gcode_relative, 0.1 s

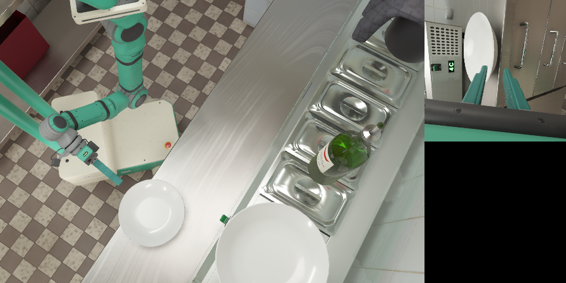R -101 -404 70, 52 -66 -54, -34 43 -84, 33. Camera 174 -724 1357, 6 28 -96, 97 -22 0

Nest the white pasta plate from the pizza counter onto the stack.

G91 G1 X3.8 Y-7.6 Z-3.6
